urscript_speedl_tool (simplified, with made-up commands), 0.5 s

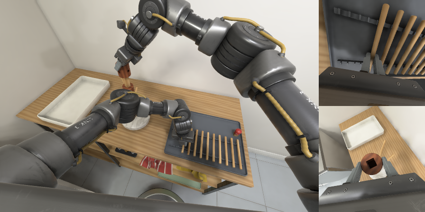R -163 307 497, -55 77 34, 52 0 85, 57. L 143 704 301, 18 98 -5, 94 -19 -27, 11. Base. Camera 726, 0 77 64, 100 0 0

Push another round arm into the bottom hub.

right: speedl(in_tool([0.000, 0.000, 0.000, 0.00, 0.00, 0.00]), a=5)
right: rq_move(146)
left: speedl(in_tool([-0.002, -0.025, -0.107, -0.20, 0.24, -0.03]), a=5)
left: rq_move(255)
set_base([0.000, 0.000, 0.000])
